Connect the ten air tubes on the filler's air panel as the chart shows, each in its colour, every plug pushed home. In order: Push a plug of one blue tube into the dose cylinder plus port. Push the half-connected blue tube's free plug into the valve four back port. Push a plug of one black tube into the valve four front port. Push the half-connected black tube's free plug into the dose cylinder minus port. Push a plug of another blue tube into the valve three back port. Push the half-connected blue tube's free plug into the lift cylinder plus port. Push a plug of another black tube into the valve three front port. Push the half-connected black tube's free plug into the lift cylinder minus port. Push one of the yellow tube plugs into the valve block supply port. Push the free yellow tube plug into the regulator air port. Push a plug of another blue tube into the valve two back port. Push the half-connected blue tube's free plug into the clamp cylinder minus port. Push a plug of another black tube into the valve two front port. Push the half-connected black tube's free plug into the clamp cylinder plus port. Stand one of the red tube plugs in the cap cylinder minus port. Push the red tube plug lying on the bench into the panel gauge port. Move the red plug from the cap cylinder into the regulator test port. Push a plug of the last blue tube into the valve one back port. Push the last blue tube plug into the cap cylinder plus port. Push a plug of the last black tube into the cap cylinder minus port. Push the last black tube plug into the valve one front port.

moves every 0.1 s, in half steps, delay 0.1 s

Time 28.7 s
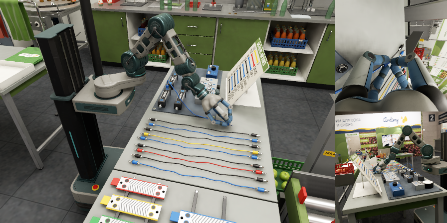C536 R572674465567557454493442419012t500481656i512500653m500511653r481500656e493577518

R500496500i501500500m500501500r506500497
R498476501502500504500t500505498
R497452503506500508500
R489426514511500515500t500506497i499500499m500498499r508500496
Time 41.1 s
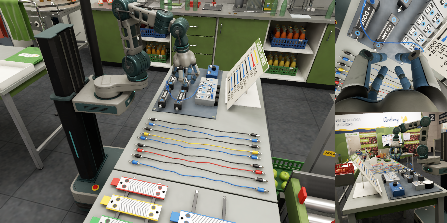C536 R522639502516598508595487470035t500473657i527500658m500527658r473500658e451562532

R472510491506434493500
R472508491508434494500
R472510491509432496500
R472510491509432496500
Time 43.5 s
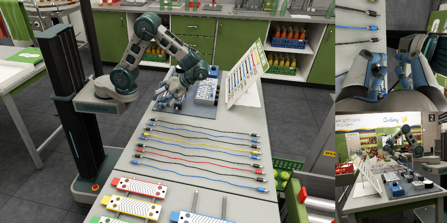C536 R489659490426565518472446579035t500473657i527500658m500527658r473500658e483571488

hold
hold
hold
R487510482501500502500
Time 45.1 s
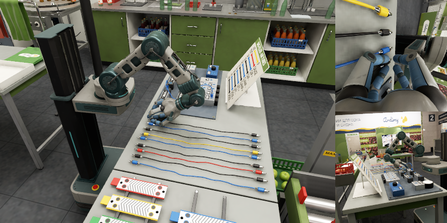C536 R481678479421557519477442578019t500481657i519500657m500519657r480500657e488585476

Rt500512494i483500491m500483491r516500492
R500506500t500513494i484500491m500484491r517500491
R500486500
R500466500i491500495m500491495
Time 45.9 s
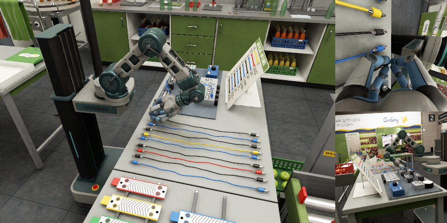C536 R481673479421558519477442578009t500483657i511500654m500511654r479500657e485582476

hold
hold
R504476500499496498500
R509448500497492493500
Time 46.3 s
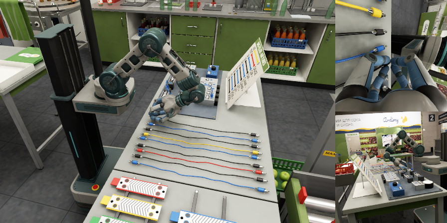C536 R481672479421558518476442578010t500483657i512500654m500512654r479500657e484581477

R517426503494490472500
R527414506491488451500t500505497i498500498m500497498r510500495
R535410510488488440500
R544414515489488437500t500507497i496500497m500496497r512500494
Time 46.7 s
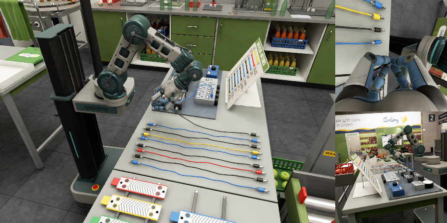C536 R487655480442581508453459578009t500483656i512500654m500511654r479500657e462567482

R556420523493486435500t500508497i494500497m500494497r514500494
R564428530495486434500t500509496i492500496m500492496r516500492
R572438542497488434500t500510495i490500495m500491495r518500491
R579450554497488434500t500511494i489500494m500489494r521500490
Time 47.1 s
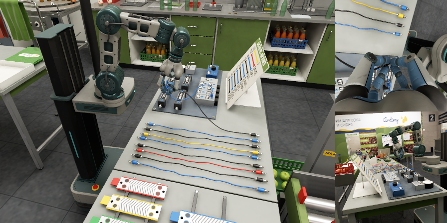C536 R502640487487599500433491574007t500484656i510500653m500510653r479500657e439561485

R586468564498488437500
R589484572502488440500
R588502579501490445500
R583516583501490449500
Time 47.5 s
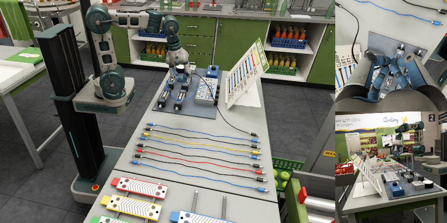C536 R521635502531595501430522568006t500485656i510500653m500510653r479500657e432561486

R576532582502490455500
R569542576504492461500
R556548567503496472500
R543552557501498482500
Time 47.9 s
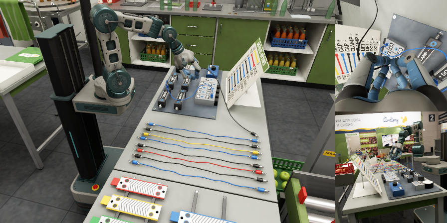C536 R537642519555583505435539565006t500485655i510500653m500510653r479500657e440561489

R530550542
R518544525
R509528509
Rt500508496i493500496m500493496r517500491
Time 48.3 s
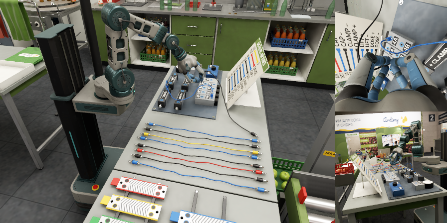C536 R541651525558581505436542564006t500485655i510500653m500510653r479500657e448561494

Rt500507497i495500497m500495497r515500492
Rt500503499i501500500m500501500r509500496
hold
hold
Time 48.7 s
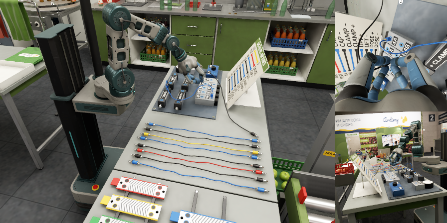C536 R541651525558581506436542564008t500484656i512500654m500511654r478500657e448561494

hold
R501512478
R505524456
R504540454t500505497i496500498m500497498r512500494
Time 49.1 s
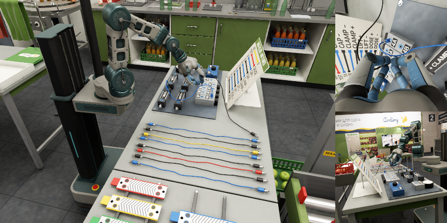C536 R542653520558581505436542564009t500484656i512500654m500512654r478500657e448562493

R501550469501500502500t500505498i497500499m500497499r511500495
R502546484
R501536493t500505498i497500499m500497499r512500495
R499522498i498500499m500498499r511500495
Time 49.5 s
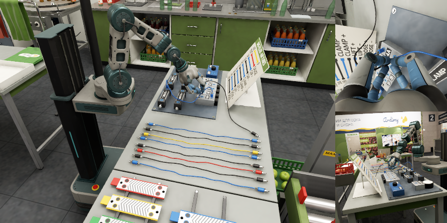C536 R542663516557582506435541564008t500484656i511500654m500511654r479500657e453563494

R500512500
R500508500
R500506500
R500506500
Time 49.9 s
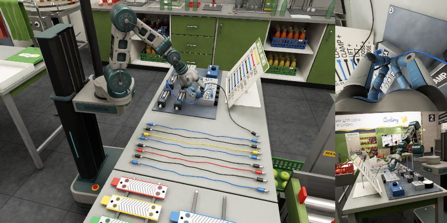C536 R542665516558582506436541564008t500484656i511500654m500511654r478500657e455563495

R498506501
R498506501
R500506500t500506497i496500498m500496498r512500494
hold
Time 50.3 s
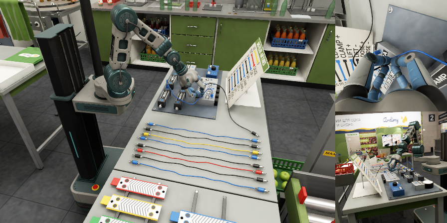C536 R542666516558581506436541565008t500484656i511500654m500511654r479500657e456563495

Rt500507497i494500497m500494497r515500493
Rt500509496i492500496m500492496r517500492
Rt500510495i490500495m500490495r519500491
Rt500513493i486500491m500486491r524500487
R500506500t500516491i482500488m500482488r529500484
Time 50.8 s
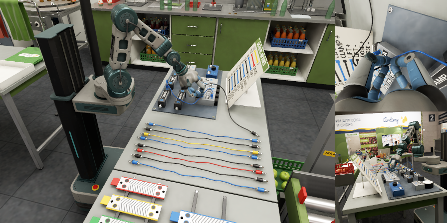C536 R542666516558581506436541565006t500485656i510500653m500510653r479500657e456563495

R498510501i482500488
R498512501t500516491m500482488r528500483
R498512501500498504500i482500488r529500483
R503506501500500515500
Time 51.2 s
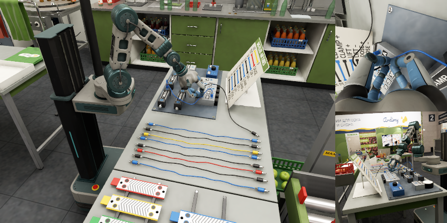C536 R542667516558581506436541564005t500485656i509500653m500509653r480500657e456563496

R503502501499500527500r528500483
R503500503498500534500t500511494i489500493m500489493r522500488
R504496505496500535500t500501499i502500500m500502500r509500496
R504494505498500534500t500494501i512500504m500512504r499500500
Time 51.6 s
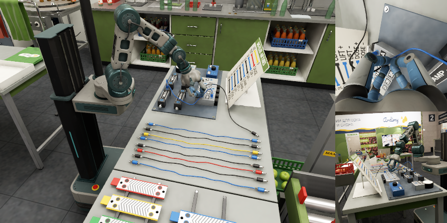C536 R542666516542591505429530564005t500485656i510500653m500509653r480500657e461564497

R504492505499498531500t500493502i512500505m500512505r498500501
R503494503497498519500t500493502m500510504
R505496502499500507500i505500502m500505502
Rt500497501
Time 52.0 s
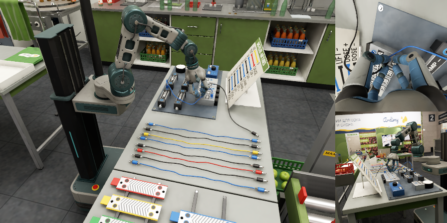C536 R542665517526597503425518563024t500477658i521500657m500521657r478500658e466565498

Rt500499500i495500500m500495500r506500500
R500500500t500501500
Rt500502499i498500499m500498499r502500499
Rt500512495i488500493m500488493r514500492
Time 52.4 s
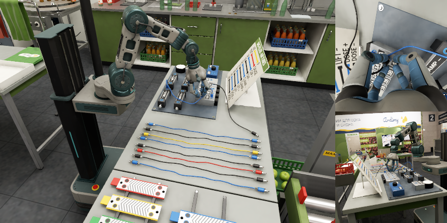C536 R543665517525597503425518563023t500476658i518500658m500518658r481500658e466565498

Rt500518492i479500488m500479488r523500487
Rt500519491i477500486m500477486r526500485
Ri483500490m500483490r525500485
R500504500t500518491i484500490m500484490r525500485
